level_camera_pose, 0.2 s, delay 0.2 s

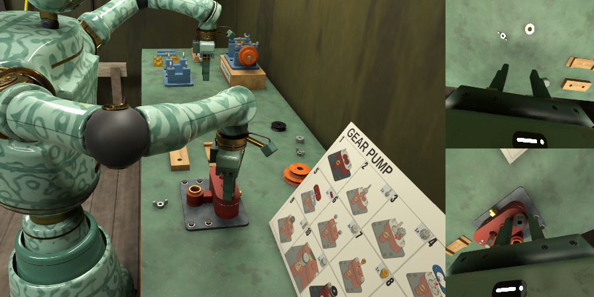R 37 525 717, 0 100 0, -19 0 -98, 33. L -41 445 1273, -1 100 0, 9 0 -100, 46. Base. Camera 607, 2 50 87, 100 -4 0
R509631429500600500481500402033 L490611568499600500509500400046 B500500500

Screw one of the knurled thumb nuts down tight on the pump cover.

R509631429500600500476500403000
